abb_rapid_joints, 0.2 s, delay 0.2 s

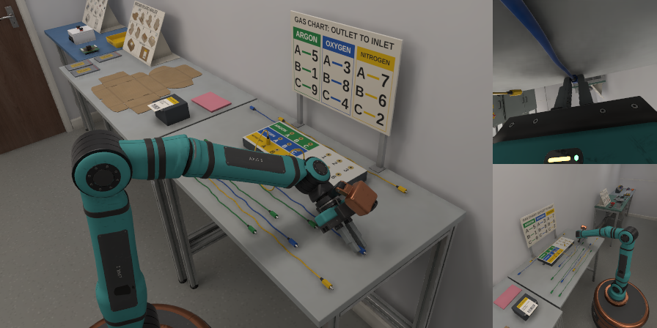R joints 13 2 115 -62 63 106, 628 -311 895, 3 -82 -57, 100 4 0, 13. Base. Camera 20 -823 1717, 41 71 -57, 83 -55 -8
MoveAbsJ [12.9,1.7,115.2,-62.5,63.4,105.6], vmax, fine, tool0;
g_MoveTo 13.3;
Set_base [0.0,0.0,0.0];

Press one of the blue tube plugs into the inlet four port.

MoveAbsJ [13.0,0.9,107.0,-52.0,70.1,97.0], vmax, fine, tool0;
g_MoveTo 0.3;
